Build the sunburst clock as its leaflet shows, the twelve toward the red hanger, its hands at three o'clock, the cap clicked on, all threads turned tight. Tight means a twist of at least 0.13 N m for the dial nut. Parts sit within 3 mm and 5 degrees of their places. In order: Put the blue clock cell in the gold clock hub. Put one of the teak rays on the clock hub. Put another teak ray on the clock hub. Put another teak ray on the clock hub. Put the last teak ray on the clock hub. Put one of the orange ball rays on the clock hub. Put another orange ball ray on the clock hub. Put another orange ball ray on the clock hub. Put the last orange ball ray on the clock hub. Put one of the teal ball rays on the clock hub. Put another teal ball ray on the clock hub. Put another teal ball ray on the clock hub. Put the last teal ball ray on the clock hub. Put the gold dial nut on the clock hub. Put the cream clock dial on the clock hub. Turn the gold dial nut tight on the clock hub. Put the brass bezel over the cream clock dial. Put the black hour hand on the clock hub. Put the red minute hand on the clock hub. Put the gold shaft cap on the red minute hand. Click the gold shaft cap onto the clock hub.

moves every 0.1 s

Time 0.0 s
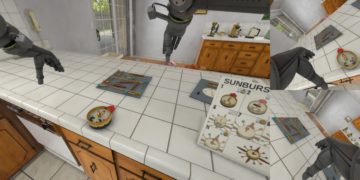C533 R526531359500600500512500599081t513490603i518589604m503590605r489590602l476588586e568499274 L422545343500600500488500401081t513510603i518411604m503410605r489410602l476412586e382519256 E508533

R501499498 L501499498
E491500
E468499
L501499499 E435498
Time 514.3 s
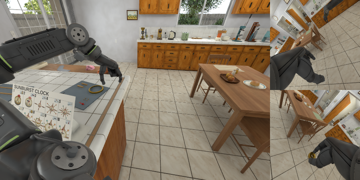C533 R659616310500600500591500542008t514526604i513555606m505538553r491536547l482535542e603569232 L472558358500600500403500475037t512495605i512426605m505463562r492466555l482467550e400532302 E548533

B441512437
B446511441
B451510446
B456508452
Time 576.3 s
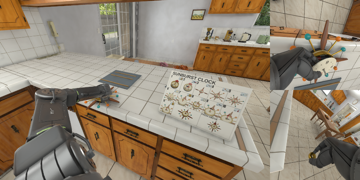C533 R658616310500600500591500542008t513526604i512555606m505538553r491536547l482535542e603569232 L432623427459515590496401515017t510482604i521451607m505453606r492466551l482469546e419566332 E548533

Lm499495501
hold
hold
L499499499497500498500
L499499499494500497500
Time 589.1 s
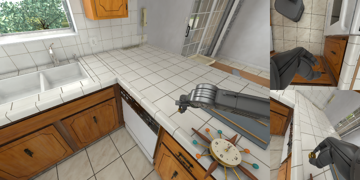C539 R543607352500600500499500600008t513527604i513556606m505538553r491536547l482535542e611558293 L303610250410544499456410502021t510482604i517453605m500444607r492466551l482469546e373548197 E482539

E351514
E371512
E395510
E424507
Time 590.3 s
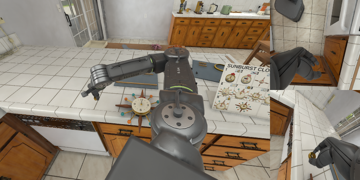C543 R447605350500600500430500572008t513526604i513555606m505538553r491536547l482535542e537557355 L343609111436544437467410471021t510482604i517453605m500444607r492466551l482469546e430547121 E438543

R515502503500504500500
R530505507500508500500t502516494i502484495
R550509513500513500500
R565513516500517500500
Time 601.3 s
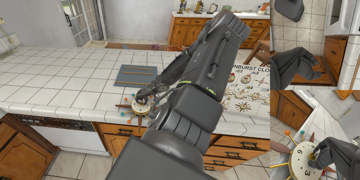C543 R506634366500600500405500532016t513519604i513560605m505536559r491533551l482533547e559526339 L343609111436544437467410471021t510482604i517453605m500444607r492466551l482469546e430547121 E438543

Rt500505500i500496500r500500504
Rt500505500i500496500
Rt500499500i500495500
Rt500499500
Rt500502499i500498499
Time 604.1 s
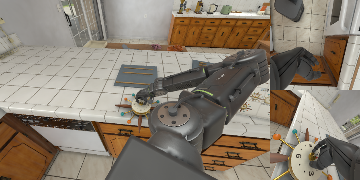C543 R506634366500600500419500559014t506521604i519557605m506537556r492533551l482533546e579547326 L343609111436544437467410471021t510482604i517453605m500444607r492466551l482469546e430547121 E438543

Rt492507500i507493500m500500501r500500501
Rt500509500i500492499m500500501r500500501
Rt507511500i495490498r500500501
Rt509511499i494489497m500500501
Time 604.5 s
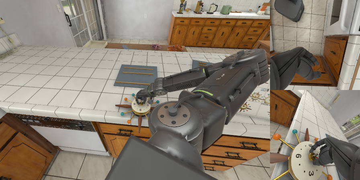C543 R506634366500600500419500559001t500530604i525549605m506537557r492533552l482534547e579547326 L343609111436544437467410471021t510482604i517453605m500444607r492466551l482469546e430547121 E438543

Rt509506500i495493498r500500501
Rt509505499m500500501
Rt509505499i495493497l500500501
Rt510506498i495493497
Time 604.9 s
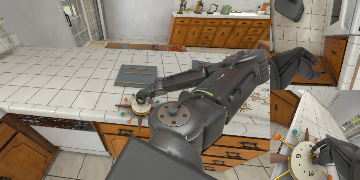C543 R506634366500600500419500559003t502528605i522550605m506537558r492533553l482534548e579547326 L343609111436544437467410471021t510482604i517453605m500444607r492466551l482469546e430547121 E438543

Rt510507498i494493497
Rt511508497
Rt511509497i495492497
hold
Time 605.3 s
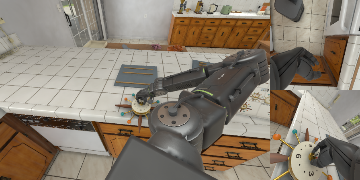C543 R506634366500600500419500559008t507525604i516554605m506537558r492533553l482534548e579547326 L343609111436544437467410471021t510482604i517453605m500444607r492466551l482469546e430547121 E438543

Rt508511497
Rt504499500i498501500
Rt502496500i498504500
Ri499504499
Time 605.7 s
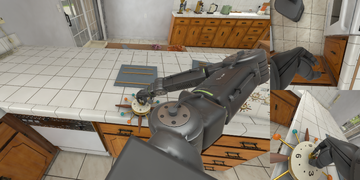C543 R506634366500600500419500559011t512523605i513555606m506537558r492533553l482534548e579547326 L343609111436544437467410471021t510482604i517453605m500444607r492466551l482469546e430547121 E438543

Rt495497499i504502499
Rt489501500i510499500
Rt486505499i513495500
Rt489508500i510493500
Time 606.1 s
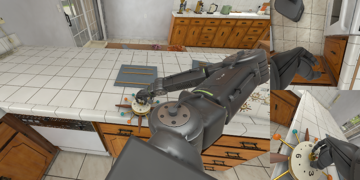C543 R506634366500600500419500559013t503521604i521557605m506537558r492533553l482534548e579547326 L343609111436544437467410471021t510482604i517453605m500444607r492466551l482469546e430547121 E438543

Rt496509500i504492499
Rt504510500i497491499
Rt509511499i494489497
Rt510506500i495492498
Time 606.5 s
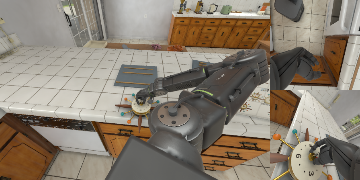C543 R506634366500600500419500559001t500530605i525549605m506537558r492533553l482534548e579547326 L343609111436544437467410471021t510482604i517453605m500444607r492466551l482469546e430547121 E438543

Rt509505499
Ri495493497
Rt509506498i494493497m500500501
Rt510506498i494493497
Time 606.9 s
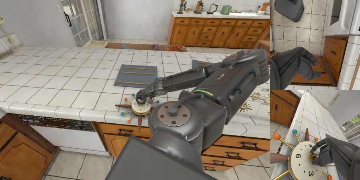C543 R506634366500600500419500559004t502528604i522551605m506537558r492533553l482534548e579547326 L343609111436544437467410471021t510482604i517453605m500444607r492466551l482469546e430547121 E438543

Rt511507498i494493497
Rt511509497i495492496
Rt510510497i496491497
Rt509511497
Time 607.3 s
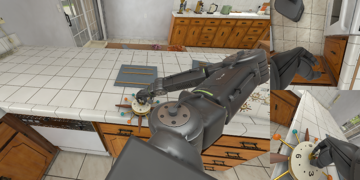C543 R506634366500600500419500559009t509524605i515554605m506537559r492533553l482534548e579547326 L343609111436544437467410471021t510482604i517453605m500444607r492466551l482469546e430547121 E438543

Rt504500500i498500500
Rt502497500i498503500
Rt501496499i499504499
Rt498497499i502503499
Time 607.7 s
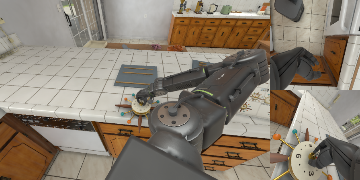C543 R506634366500600500419500559013t513522604i512557605m506537559r492533553l482534548e579547326 L343609111436544437467410471021t510482604i517453605m500444607r492466551l482469546e430547121 E438543

Rt492499500i508500500
Rt486504500i512496500
Rt486507500i512493500
Rt493508500i507493500
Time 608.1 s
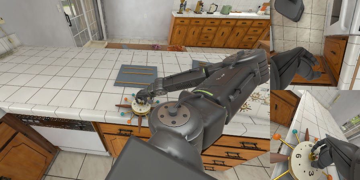C543 R506634366500600500419500559013t503522604i522556605m506537559r492533553l482534548e579547326 L343609111436544437467410471021t510482604i517453605m500444607r492466551l482469546e430547121 E438543

Rt502509500i500492499
Rt508511499i495490497
Rt509510499i494490497
Rt509506500i495493498
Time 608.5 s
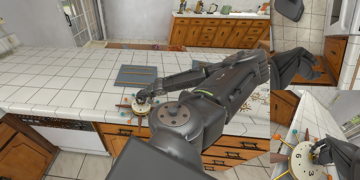C543 R506634366500600500419500559001t501530604i525549605m506537559r492533553l482534548e579547326 L343609111436544437467410471021t510482604i517453605m500444607r492466551l482469546e430547121 E438543

Rt509505499
Ri494493497
Rt510506498
Rt511507498i494493497
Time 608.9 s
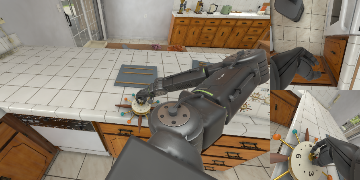C543 R506634366500600500419500559005t503527605i521551605m506537559r492533553l482534548e579547326 L343609111436544437467410471021t510482604i517453605m500444607r492466551l482469546e430547121 E438543

Rt511508497i495492496
Ri495492497
Rt509510497
hold
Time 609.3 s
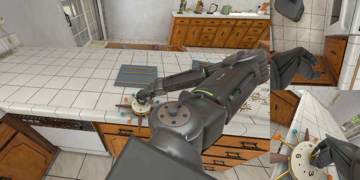C543 R506634366500600500419500559009t510524604i514554605m506537559r492533553l482534548e579547326 L343609111436544437467410471021t510482604i517453605m500444607r492466551l482469546e430547121 E438543

Rt503498500i498502500
Rt502496500i498504500
Rt500496500i500504500
Rt494498500i505502500
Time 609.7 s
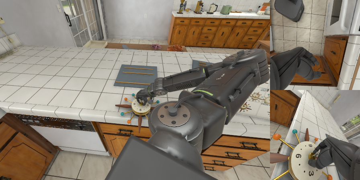C543 R506634366500600500419500559014t513521605i512557605m506537559r492533553l482534548e579547326 L343609111436544437467410471021t510482604i517453605m500444607r492466551l482469546e430547121 E438543

Rt488502500i511498500
R501500500t486506500i513494500
Rt490508499i509493499
Rt498509500i502492499
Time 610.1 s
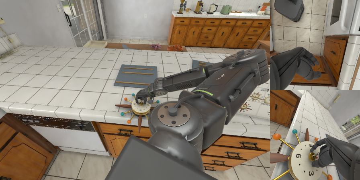C543 R506634366500600500419500559009t499524605i526553605m506537559r492533553l482534548e579547326 L343609111436544437467410471021t510482604i517453605m500444607r492466551l482469546e430547121 E438543

Rt505510499i496490498
Rt509511499i494489497
Rt509506500i495492498
Rt509505499
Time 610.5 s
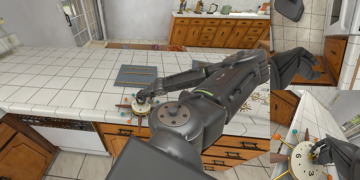C543 R506634366500600500419500559001t501530605i524550605m506537559r492533553l482534548e579547326 L343609111436544437467410471021t510482604i517453605m500444607r492466551l482469546e430547121 E438543

Ri495493497
Rt509506498i494493497
Rt510506498
Rt511507497i494492496
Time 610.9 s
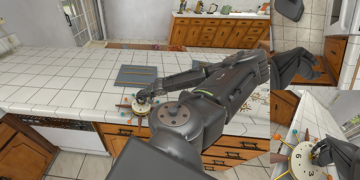C543 R506634366500600500419500559005t503527604i521552605m506537559r492533553l482534548e579547326 L343609111436544437467410471021t510482604i517453605m500444607r492466551l482469546e430547121 E438543

Rt511509497i495492496
Rt510510497
Ri498490497
Rt503499500i498501500
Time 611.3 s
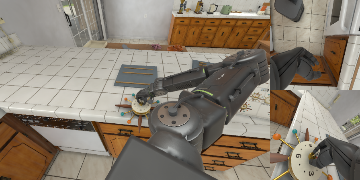C543 R506634366500600500419500559009t511524605i514554605m506537559r492533553l482534548e579547326 L343609111436544437467410471021t510482604i517453605m500444607r492466551l482469546e430547121 E438543

Rt502496500i498504500
Rt501496500i499504500
Rt496497500i503502500
Rt490500500i509499500
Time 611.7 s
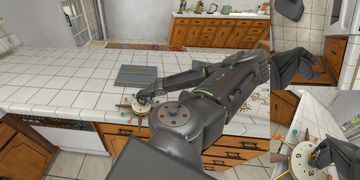C543 R506634366500600500419500559015t512520605i513558605m506537559r492533553l482534548e579547326 L343609111436544437467410471021t510482604i517453605m500444607r492466551l482469546e430547121 E438543

Rt486505500i513495500
Rt487507500i512493500
Rt494509499i505492499
Rt503510499i498491498
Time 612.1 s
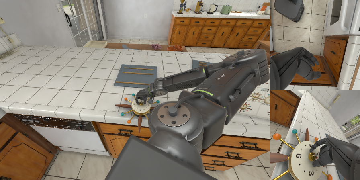C543 R506634366500600500419500559007t497526605i527552605m506537559r492533553l482534548e579547326 L343609111436544437467410471021t510482604i517453605m500444607r492466551l482469546e430547121 E438543

Rt509511499i494489497
Rt510506500i494492498
hold
Rt509505499
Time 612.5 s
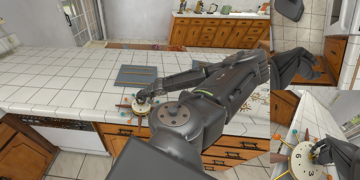C543 R506634366500600500419500559002t501529605i523550605m506537559r492533553l482534548e579547326 L343609111436544437467410471021t510482604i517453605m500444607r492466551l482469546e430547121 E438543

Rt509506499i495493497
Rt510506498i494493497
Rt511507497i494493496
Rt511508497i495492496
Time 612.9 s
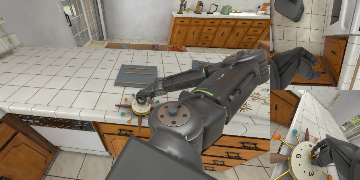C543 R506634366500600500419500559007t505526605i518553605m506537559r492533553l482534548e580547326 L343609111436544437467410471021t510482604i517453605m500444607r492466551l482469546e430547121 E438543

Rt510510497i496491497
Rt508510497
Rt504500500i497500500
Rt503497500i499502500
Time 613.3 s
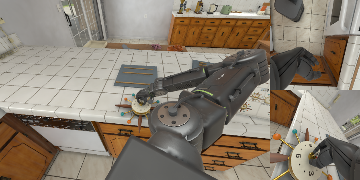C543 R506634366500600500419500559010t511524604i513555605m506537559r492533553l482534548e579547326 L343609111436544437467410471021t510482604i517453605m500444607r492466551l482469546e430547121 E438543

Rt502495500i499504500
Rt499496500i501503500
Rt492499500i506501500
Rt487504500i511497500
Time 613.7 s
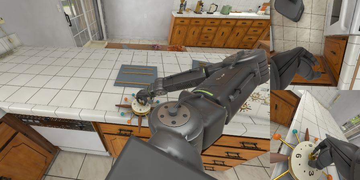C543 R506634366500600500419500559016t511520605i514558605m506537559r492533553l482534548e579547326 L343609111436544437467410471021t510482604i517453605m500444607r492466551l482469546e430547121 E438543

Rt486507499i513493499
Rt491508499i508492499
Rt499509500i501492499
Rt506510500i495490498
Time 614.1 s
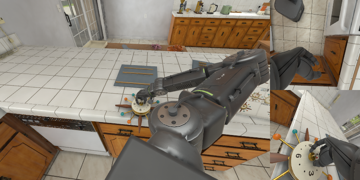C543 R506634366500600500419500559004t498527604i526551605m506537559r492533553l482534548e579547326 L343609111436544437467410471021t510482604i517453605m500444607r492466551l482469546e430547121 E438543

Rt509511499i494490497
Rt509506500i495492498
Rt509505499i495493497
Rt510505499
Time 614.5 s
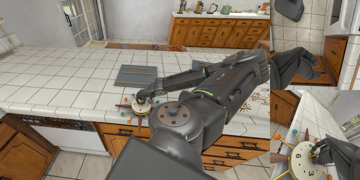C543 R506634366500600500419500559003t501529605i523550605m506537559r492533553l482534548e579547326 L343609111436544437467410471021t510482604i517453605m500444607r492466551l482469546e430547121 E438543

Rt510506498i495493497
Rt511507498i495493497
Rt511508497i494492497
Rt511509497i495492497
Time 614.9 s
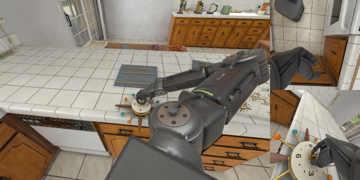C543 R506634366500600500419500559008t507525605i517554605m506537559r492533553l482534548e579547326 L343609111436544437467410471021t510482604i517453605m500444607r492466551l482469546e430547121 E438543

Ri496491497
Rt508511497
Rt503499500i498501500
Rt502496500i498504500
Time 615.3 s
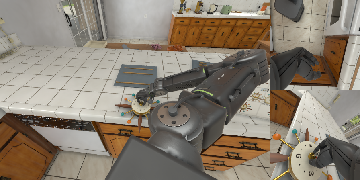C543 R506634366500600500419500559010t512524605i513555605m506537559r492533553l482534548e579547326 L343609111436544437467410471021t510482604i517453605m500444607r492466551l482469546e430547121 E438543

Rt500496499i499504499
Rt495497499i504502499
Rt489501500i510499500
Rt486505500i513495500
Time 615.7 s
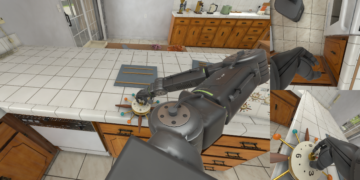C543 R506634366500600500419500559015t506521604i519558605m506537559r492533553l482534548e579547326 L343609111436544437467410471021t510482604i517453605m500444607r492466551l482469546e430547121 E438543

Rt489508500i511493500
Rt496509500i504492499
Rt504510500i497490499
Rt509511499i494489497
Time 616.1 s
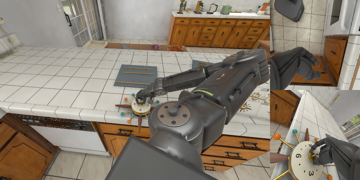C543 R506634366500600500419500559002t500530605i525550605m506537559r492533553l482534548e579547326 L343609111436544437467410471021t510482604i517453605m500444607r492466551l482469546e430547121 E438543

Rt510506500i495492498
R501501500i495493497
Rt509506499i495493497
Rt509506498i494493497
Rt510506498i494493497
